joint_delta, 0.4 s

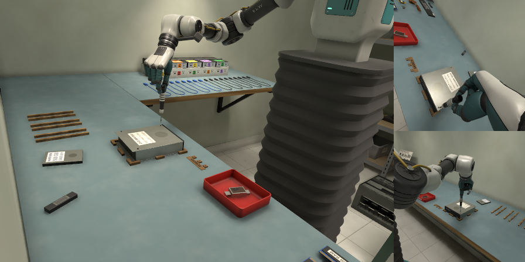R joints -8 55 114 60 -60 -5, 415 -375 971, -2 4 -100, 91 41 0, 5, tips 15 32 124, 16 60 125, 6 44 66, -10 40 59, -20 38 54. Torso joints 456. Base. Camera 968 363 1226, -65 -65 -40, -73 67 9

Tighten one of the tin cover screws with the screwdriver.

R689428327718226001495t502511497i501490497m500500500r500500500l501500500 B500500500
